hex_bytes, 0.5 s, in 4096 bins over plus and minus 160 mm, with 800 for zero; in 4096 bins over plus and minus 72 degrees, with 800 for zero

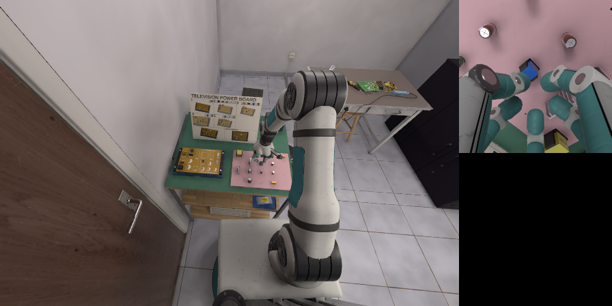R 178 820 543, -1 100 0, -99 -1 17, 29, tips 0 -22 147, 21 -7 146, 13 18 147, -13 18 146, -21 -7 147. Base. Camera 897, 0 82 58, 100 0 0

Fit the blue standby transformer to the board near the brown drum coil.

7EE7A689D7F87F7788D14800800800800800800800800800800800800800800800800800800
